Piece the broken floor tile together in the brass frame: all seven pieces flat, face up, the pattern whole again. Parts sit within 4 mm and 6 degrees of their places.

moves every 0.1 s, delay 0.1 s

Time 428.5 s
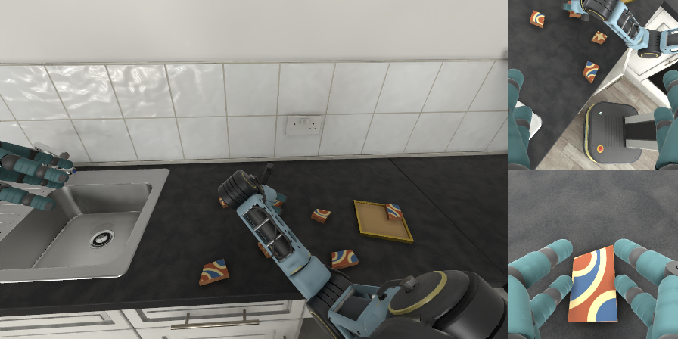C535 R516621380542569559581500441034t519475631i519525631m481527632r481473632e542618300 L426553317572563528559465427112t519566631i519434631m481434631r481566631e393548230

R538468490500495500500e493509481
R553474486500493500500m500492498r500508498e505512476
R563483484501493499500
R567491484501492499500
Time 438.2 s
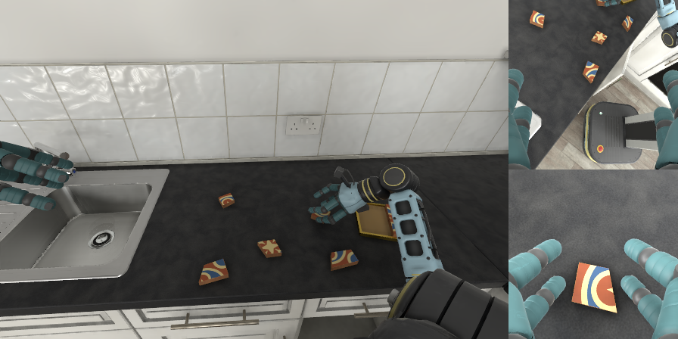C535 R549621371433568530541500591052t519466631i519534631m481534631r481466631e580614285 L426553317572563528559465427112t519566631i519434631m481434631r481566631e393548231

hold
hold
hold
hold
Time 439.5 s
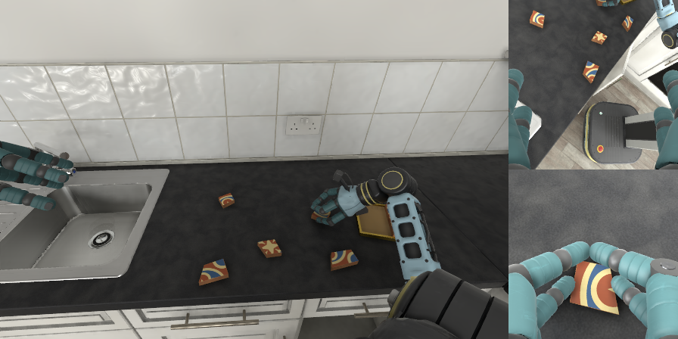C535 R549623371433568531542500591000t519491626i519504624m481524631r481476631e580615284 L426553317572563528559465427112t519566631i519434631m481434631r481566631e393548231

Rr500504500
Rm500495500r500506500
Rm500494500r500507500
Rm500493499
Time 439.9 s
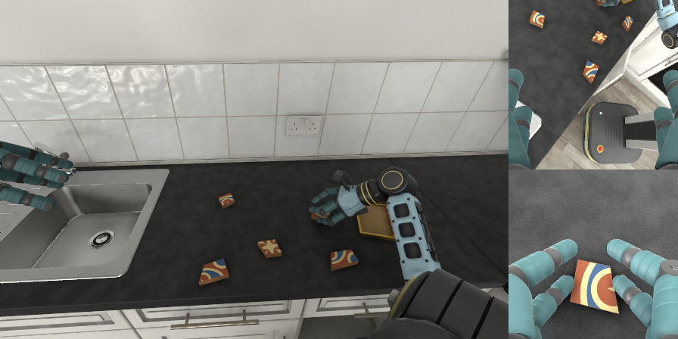C535 R549623371433568531542500591025t519479631i519520631m481525632r481475632e580615284 L426553317572563528559465427112t519566631i519434631m481434631r481566631e393548231

Rm500492499r500508499
R500499499t500498500i500503500m500494498r500506498
R500496499m500493498
R500492499t500498500
R501481499500502500500r500507498
R502472499500505500500m500493498
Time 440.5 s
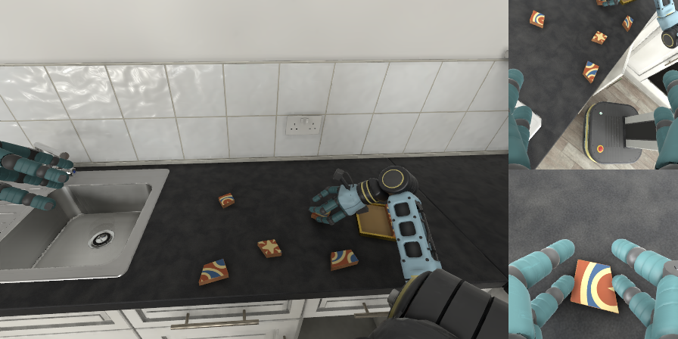C535 R549622371433568531542500591030t519477631i519523631m481525632r481475632e580615284 L426553317572563528559465427112t519566631i519434631m481434631r481566631e393548231

R506468499500510500500r500508498
R509470500500516500500m500492498
R512478501500520500500r500508497
R513487501500522500500
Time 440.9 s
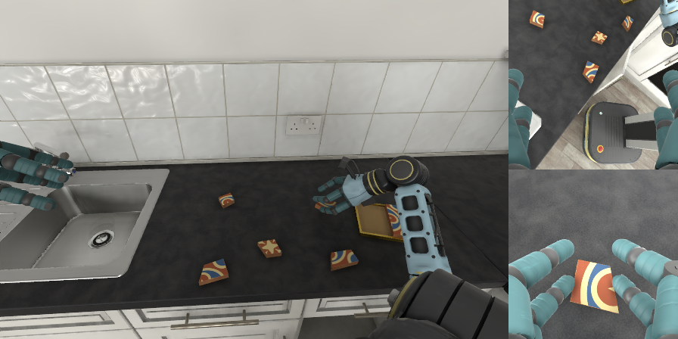C535 R552612372438568539553500585031t519476631i519524631m481525632r481475632e581614285 L426553317572563528559465427112t519566631i519434631m481434631r481566631e393548231

R513494500500523500500m500491497r500508497
R513498500500523500500
R513499501501524500500r500509498
R514499501501524500500
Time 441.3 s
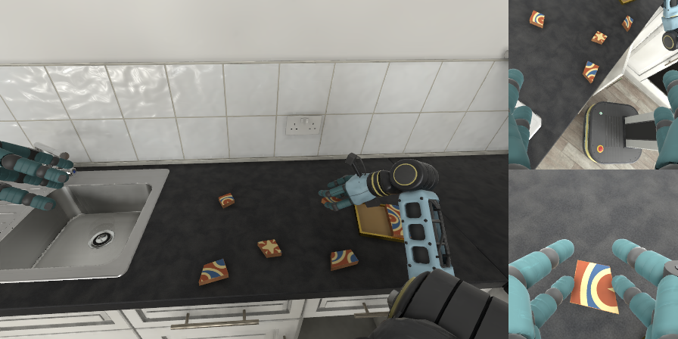C535 R556610373451569554574500567031t519476631i519524631m481525631r481475631e579616281 L426553317572563528559465427112t519566631i519434631m481434631r481566631e393548231

R514499500500524500500m500491498r500510498
R514499500500523500500
R513499500500523500500m500490498
R513499501501523500500r500510498
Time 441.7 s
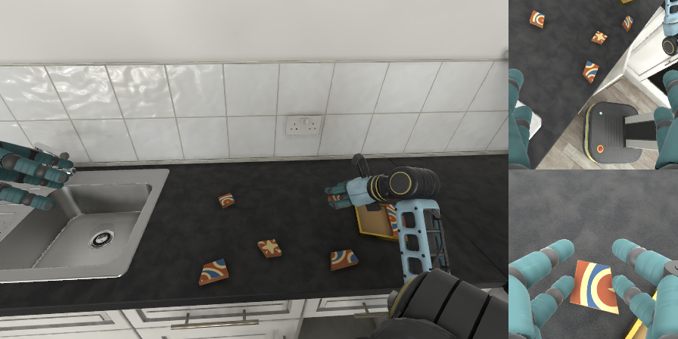C535 R562610374468568566590500544031t519476631i519524631m481525631r481475631e577618277 L426553317572563528559465427112t519566631i519434631m481434631r481566631e393548231

R513499501501524500500r500511498
R514498500500524500500
R514499500500524500500
R514499500500523500500m500489497
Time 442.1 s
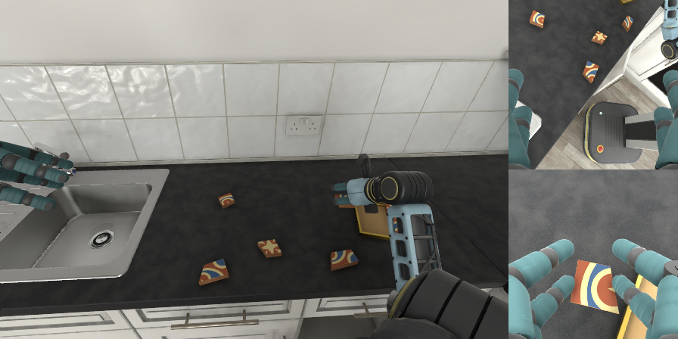C535 R567610375487568572599500517031t519476631i519524631m481525631r481475631e573620275 L426553317572563528559465427112t519566631i519434631m481434631r481566631e393548231

R514499501500523500500r500511497e494502503
R513498500500524500500
R514499500500524499500m500488497r500512497
R514499500500524499500
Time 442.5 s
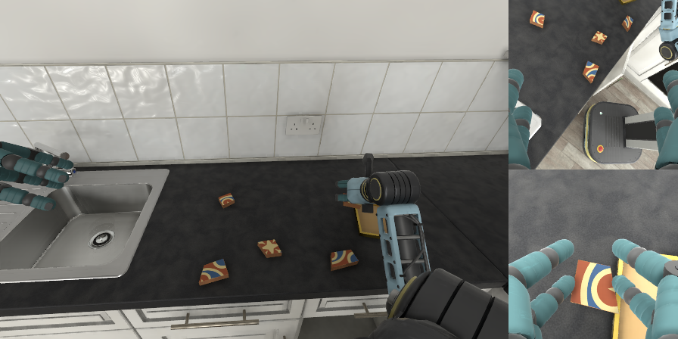C535 R572610375508568573599500489031t519476631i519524631m481525631r481475631e571621276 L426553317572563528559465427112t519566631i519434631m481434631r481566631e393548231

R514499500500523500500
R513499501500523500500
R513499501500524500500m500487497e494499514
R513498500501524499500e495498516
